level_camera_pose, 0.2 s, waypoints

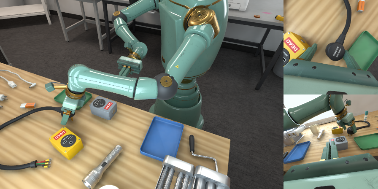R -89 488 644, -40 16 -90, -92 1 40, 4. L -299 556 495, -45 89 -2, -3 0 100, 86. Camera 606, 1 67 74, 100 -1 0
R478622411460516410408501540004 L425639374455589498497500600086

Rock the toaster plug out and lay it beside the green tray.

R478622411461516409408500539007 L432626374455589499497500600086
